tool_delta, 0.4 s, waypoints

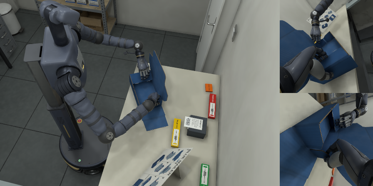R 137 1381 917, 61 78 17, -27 0 96, 0, tips 12 41 121, 17 52 123, 6 45 63, -10 42 56, -22 41 51. L 25 1367 1142, 7 97 -23, -25 24 94, 56, tips 14 -8 124, 21 -79 125, 4 -80 125, -12 -77 121, -28 -76 109. Base. Camera 1437, 1 81 59, 100 -1 0

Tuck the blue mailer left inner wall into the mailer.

R509500508500502499500t509530483i506471482m500500500r500499500l500500500 L498502519476501500481t502484499i500504501m500502500r500500500l500500500 B500500500
